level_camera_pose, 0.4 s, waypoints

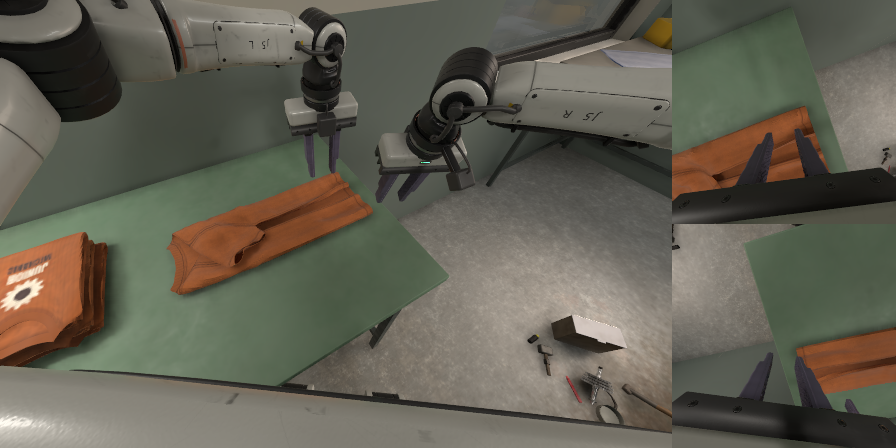R 120 362 363, -10 95 29, -99 -6 -14, 40. L -34 362 452, -4 99 9, 95 1 31, 40. Base. Head 5 52. Camera 1237, 0 79 62, 100 0 0
R530590341490595529401494486040 L492590363496599509595501531040 B500500500 E500500

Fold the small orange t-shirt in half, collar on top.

R521593343482593531412500452040 L497593369494599510587500549040 E499500
